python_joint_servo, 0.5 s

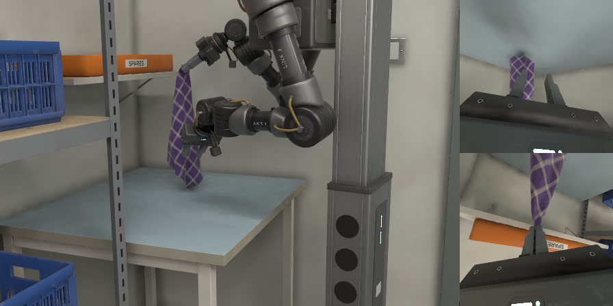R joints 21 10 -42 135 20 -94 -22, 503 -69 1194, 74 32 -58, -60 71 -37, 2. L joints -24 -7 -6 120 -24 -53 -17, 378 84 944, 62 -39 -68, 62 78 12, 36. Torso joints 945. Base. Camera -532 1389 1236, 50 -85 -18, -86 -51 -1
right.servo_j([0.370, 0.174, -0.726, 2.363, 0.349, -1.636, -0.381])
right.gripper.move(0.002)
left.servo_j([-0.417, -0.123, -0.110, 2.101, -0.419, -0.932, -0.293])
left.gripper.move(0.036)
torso.move(0.945)
base.move(0.000, 0.000, 0.000)

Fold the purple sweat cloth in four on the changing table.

right.servo_j([0.349, 0.139, -0.690, 2.365, 0.353, -1.624, -0.081])
right.gripper.move(0.001)
